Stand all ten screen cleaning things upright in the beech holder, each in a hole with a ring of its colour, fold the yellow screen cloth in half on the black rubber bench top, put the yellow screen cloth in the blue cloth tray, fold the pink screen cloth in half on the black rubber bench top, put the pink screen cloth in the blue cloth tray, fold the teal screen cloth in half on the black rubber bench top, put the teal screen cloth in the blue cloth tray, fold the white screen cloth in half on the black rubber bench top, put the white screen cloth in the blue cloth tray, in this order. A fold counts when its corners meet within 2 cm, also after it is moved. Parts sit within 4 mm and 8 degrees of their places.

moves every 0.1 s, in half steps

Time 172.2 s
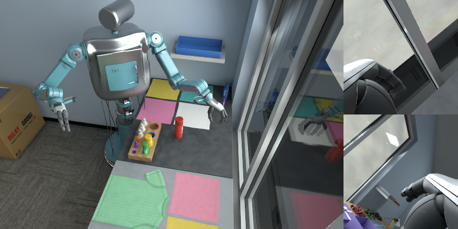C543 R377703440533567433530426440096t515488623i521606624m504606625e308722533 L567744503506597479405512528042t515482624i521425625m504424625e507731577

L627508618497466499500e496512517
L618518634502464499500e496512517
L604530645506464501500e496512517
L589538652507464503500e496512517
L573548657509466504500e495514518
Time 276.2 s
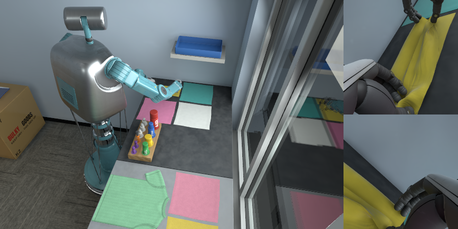C543 R511792639506594534518465592030t515524624i521569625m504569625e478728541 L458795638500600501435501424021t515467624i521429625m504433625e368739623

R500504500
hold
R500504500
hold
hold
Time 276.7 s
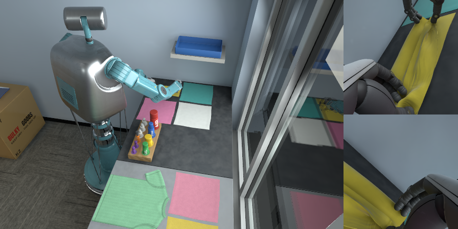C543 R511793639506594534518465592029t515525624i521569625m504569625e478728541 L458795638500600501435501424021t515467624i521429625m504433625e368739623

hold
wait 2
R500500500
R498498501
R496492500497498499500
R493488500t500498501
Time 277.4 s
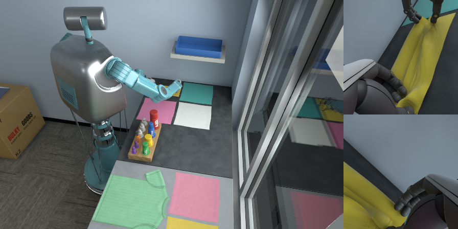C543 R511792639506594533517466593030t515524624i521569625m504569625e478728541 L458795638500600501435501424021t515467624i521429625m504433625e368739623

R490488499t500499500
R482492497
R476496496t500501500
R475502497t500501500
R478506499
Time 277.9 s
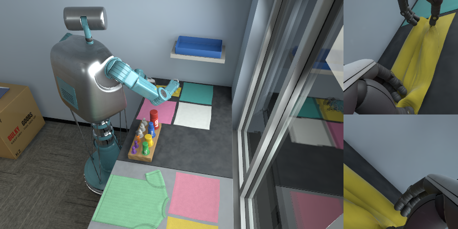C543 R505791638506594533517467593030t515524625i521569625m504569625e478730536 L458795638500600501435501424021t515467624i521429625m504433625e368739623

R486508500
R491508501
hold
R498504501
hold
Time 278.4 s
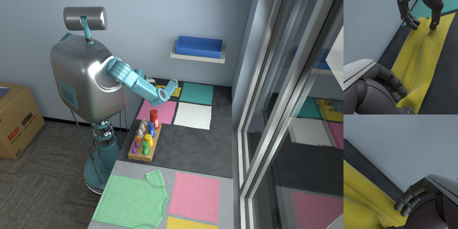C543 R504792638506594533517466593030t515524625i521569625m504569625e476731536 L458795638500600501435501424021t515467624i521429625m504433625e368739623

hold
hold
R497500499
R496500498
R491502496
R488502496
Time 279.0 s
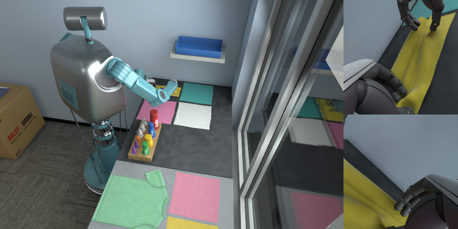C543 R502792638506594533517467593030t515524625i521569625m504569625e476732535 L458795638500600501435501424021t515467624i521429625m504433625e368739623

R486500497
R488500496503500501500
R491500496
R493500497
hold
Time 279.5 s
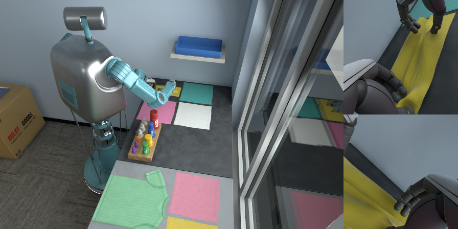C543 R500792637506594534517466592030t515524625i521569625m504569625e474734533 L458795638500600501435501424021t515467624i521429625m504433625e368739623

hold
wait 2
R501502502
R501504502
R500506500
R500506500
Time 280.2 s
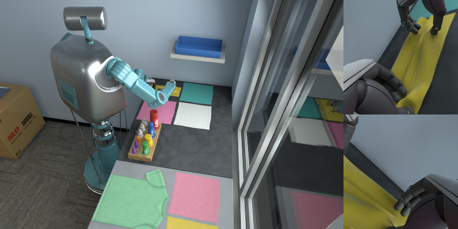C543 R500793637506594534517465592030t515524624i521569625m504569625e474734533 L458795638500600501435501424021t515467624i521429625m504433625e368739623

R500506500
R501506497
R500506493
R498506489
R499504487
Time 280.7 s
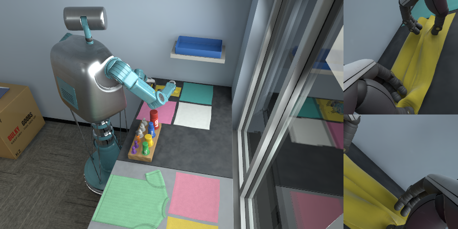C543 R500793636506594534517465592027t515527624i521569625m504569625e474734532 L458795638500600501435501424021t515467624i521429625m504433625e368739623

R499504487t500497500
R499504487t500496501
R499504487t500495501
R499504487t499494501
R499506487t499493501
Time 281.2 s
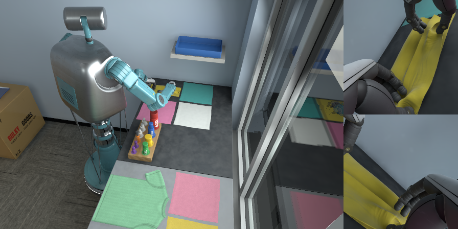C543 R499793633506594534517465592027t515527624i521569625m504569625e474735529 L458795638500600501435501424021t515467624i521429625m504433625e368739623

R500506486t499493501
R500506486t499492501
R499506487
R498506489t499491501
R500506493t499491501
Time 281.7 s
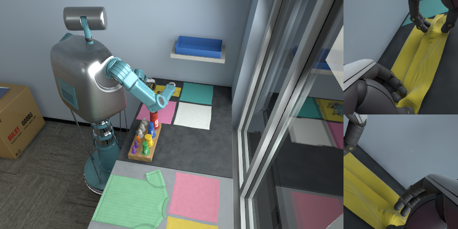C543 R499793630506594534517465592028t515527624i521569625m504569625e474736526 L458795638500600501435501424021t515467624i521429625m504433625e368739623

Rt499490501
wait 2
Rt499491501
R502502499t499491501
R501502497
R502498496t499491501
R502492496497502499500
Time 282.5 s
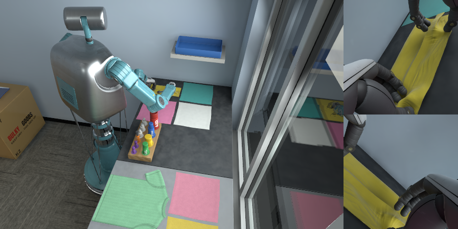C543 R499793630506594534517465592032t515522624i521569625m504569625e474736526 L458795638500600501435501424021t515467624i521429625m504433625e368739623

R506484498t500495501
R509478504t501502500
R519480504497500499500t501507500
R526484507496500500500t501507499
R530488510494500502500t500505499
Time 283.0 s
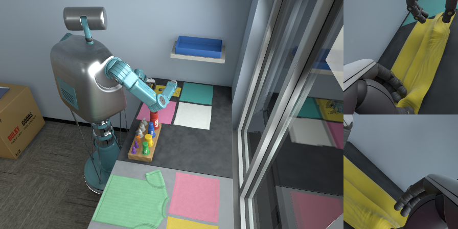C543 R503788631507595531518468593033t515521625i521569625m504569625e476734526 L458795638500600501435501424021t515467624i521429625m504433625e368739623

R532490510494500502500
R530492510494500502500t500501500
R524492508
R516494506498500501500
R509498504498500501500
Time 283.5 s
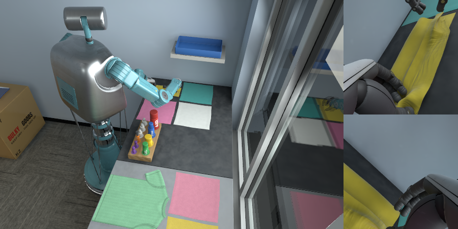C543 R510786633506596527518472594030t515524624i521569625m504569625e480730532 L458795638500600501435501424021t515467624i521429625m504433625e368739623

R507500503
R503500501
hold
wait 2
R500502500
R500506500
